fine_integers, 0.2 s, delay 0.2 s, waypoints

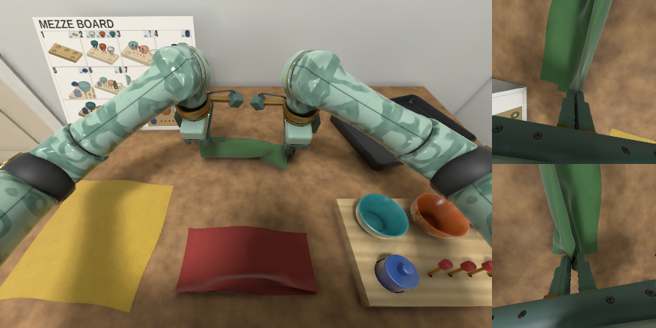R 551 -107 69, 21 -2 -98, 98 -4 21, 12. L 563 100 70, 21 -2 -98, -98 5 -21, 2. Base. Head 0 52. Camera 198 0 440, 62 0 -78, 0 -100 0
55123,-10731,6876,21508,20523,2128,1156,56339,10033,7029,-20578,21760,-2428,211,0,0,0,9,9012

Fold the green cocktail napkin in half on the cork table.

52374,-10745,4576,20912,19950,3127,770,53517,10009,4790,-19995,21180,-3395,350,18,3,-1,12,9012
